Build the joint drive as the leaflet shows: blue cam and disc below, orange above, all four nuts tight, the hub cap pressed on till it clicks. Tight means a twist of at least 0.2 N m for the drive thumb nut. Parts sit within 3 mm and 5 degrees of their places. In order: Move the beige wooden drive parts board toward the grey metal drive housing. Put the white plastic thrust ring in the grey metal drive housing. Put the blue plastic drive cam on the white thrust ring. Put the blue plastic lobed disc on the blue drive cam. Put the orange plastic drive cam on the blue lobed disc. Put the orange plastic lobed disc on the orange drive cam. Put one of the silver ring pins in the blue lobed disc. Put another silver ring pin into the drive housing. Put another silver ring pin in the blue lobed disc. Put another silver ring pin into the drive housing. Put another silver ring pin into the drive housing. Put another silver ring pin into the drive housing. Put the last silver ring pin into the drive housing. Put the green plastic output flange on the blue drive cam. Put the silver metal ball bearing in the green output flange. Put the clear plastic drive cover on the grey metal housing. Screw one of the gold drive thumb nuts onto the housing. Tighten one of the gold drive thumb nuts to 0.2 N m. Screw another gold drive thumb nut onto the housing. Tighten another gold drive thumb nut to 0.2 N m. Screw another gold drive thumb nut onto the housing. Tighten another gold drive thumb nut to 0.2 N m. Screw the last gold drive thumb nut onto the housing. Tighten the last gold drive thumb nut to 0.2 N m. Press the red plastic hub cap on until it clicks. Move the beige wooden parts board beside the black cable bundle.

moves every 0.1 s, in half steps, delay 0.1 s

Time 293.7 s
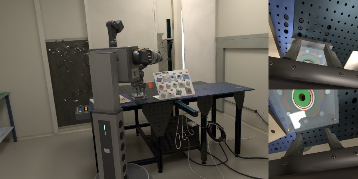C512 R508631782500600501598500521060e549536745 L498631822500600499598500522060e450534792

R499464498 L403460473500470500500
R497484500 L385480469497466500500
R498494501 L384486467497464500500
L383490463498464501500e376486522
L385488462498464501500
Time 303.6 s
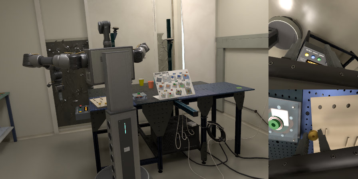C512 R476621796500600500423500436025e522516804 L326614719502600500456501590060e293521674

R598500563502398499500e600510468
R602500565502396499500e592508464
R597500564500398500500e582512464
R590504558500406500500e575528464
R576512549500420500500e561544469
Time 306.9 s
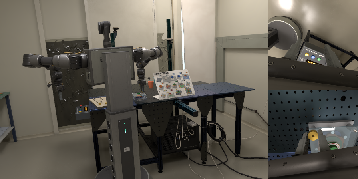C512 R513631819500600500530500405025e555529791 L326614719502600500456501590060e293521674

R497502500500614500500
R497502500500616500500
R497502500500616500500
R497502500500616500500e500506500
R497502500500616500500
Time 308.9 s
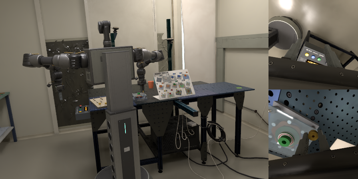C512 R514632819501600500564500577025e558537788 L326613719502600500456501590060e293521674

R496502501500616500500
R497502500500616500500
R497502500501608502500e502502499
R498502501501570502500
hold
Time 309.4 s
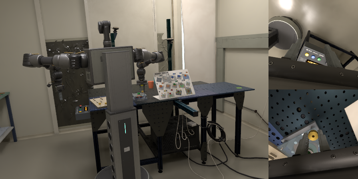C512 R513632819500600500599499485024e558539788 L326613719502600500456501590060e293521674

hold
hold
R500500500500500500500
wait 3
R500500500500500500515
R500500500500500500509
hold
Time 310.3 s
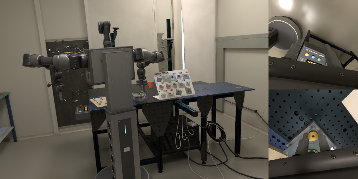C512 R513632819500600500597500474024e559539788 L326613719502600500456501590060e293521674

hold
R500500500500484500500
R498500501500442500500
R497500500500404500500
R497500500500388500500
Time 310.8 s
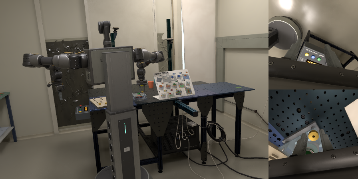C512 R513632819500600500600500501033e558538788 L326613719502600500456501590060e293521674

R500500500500386500500e498488504
R500500500500388500500
R500500500500388500500
R500500500498386501500
R500500500498386501500
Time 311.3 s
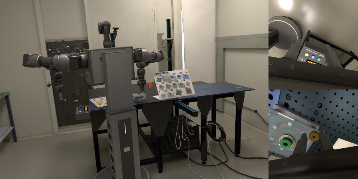C512 R513632819500600500551500586033e558537789 L326613719502600500456501590060e293521674

R500498500500388500500
R500498500500388500500e498490501
R500500500500386500500
R500500500500386500500
R500500500500388500500e498492501
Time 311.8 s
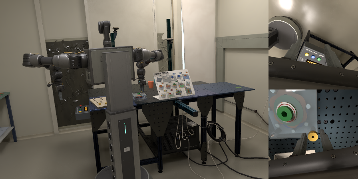C512 R513632819500600500452501588033e557535789 L326613719502600500456501590060e293521674

R500500500501388502500
R500500500501386502500
R502500499500386500500e496488505
R500498500500386500500
R500498500500388500500
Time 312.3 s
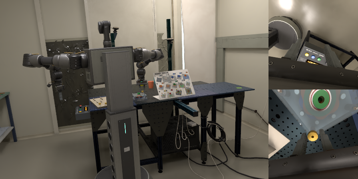C512 R513632819500600500400500504033e557533790 L326614719502600500456501590060e293521674

R500498500500386500500
R500500500500386500500
R500500500500386500500e493488505
R500500500500386500500
R500500500500388500500
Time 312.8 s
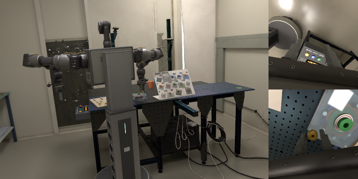C512 R513632819500600500446500416033e556531790 L326613719502600500456501590060e293521674

R500500500498388501500
R500498500498388501500
R502498499500386500500e496488505
R502500499500386500500
R500500500500404500500
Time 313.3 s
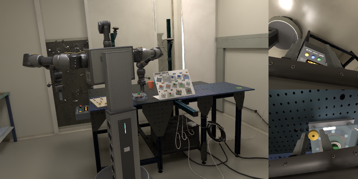C512 R513632819500600500544500410033e555529791 L326613719502600500456501590060e293521674

R500500500500446500500
hold
R500500500500498500500
hold
R499500498500500500480
hold
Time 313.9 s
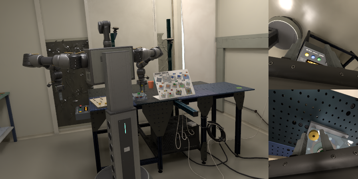C512 R513632819500600500572500430033e555528791 L326613719502600500456501590060e293521674

hold
hold
hold
hold
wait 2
R500498503500504500500
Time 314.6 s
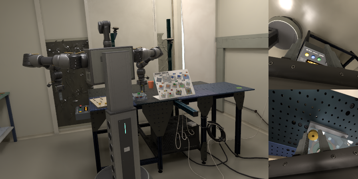C512 R513632819501600500572500430025e555528791 L326613719502600500456501590060e293521674

R500498503500538500500
R498498501500580500500e503504498
R498498501500608500500
R498498501502612499500
R498498501502614499500e503508498
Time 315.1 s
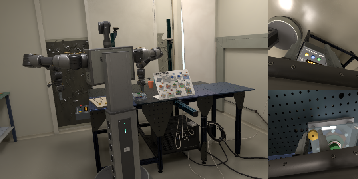C512 R513632819500600499521499402025e555529791 L326613719502600500456501590060e293521674

R498498501500614500500
R500498500501614502500
R500498500502614499500e503504498
R499498498502614499500
R499498498500614500500
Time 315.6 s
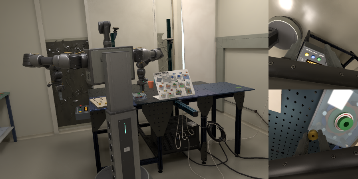C512 R513632819500600500427500432025e556531790 L326613719502600500456501590060e293521674

R499498498500614500500
R498498497500614500500e502504499
R496498498500614500500
R496498498500614500500
R496498498500614500500
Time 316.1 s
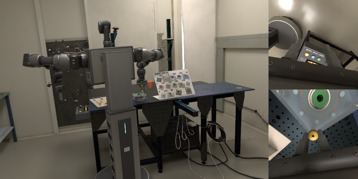C512 R514632819500600500404500528024e557533789 L326613719502600500456501590060e293521674

R496498498500614500500
R496498498500612500500e500504500
R494498499500612500500
R494498499500612500500
R494498499500614500500
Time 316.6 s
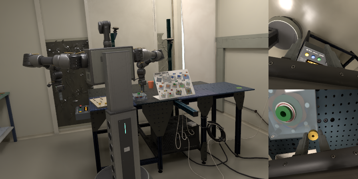C512 R514632819501600500475500597024e558535789 L326613719502600500456501590060e293521674

R494498499500614500500
R494498499500614500500e498500501
R494498502501614502500
R494498502501612502500
R494498502501612502500
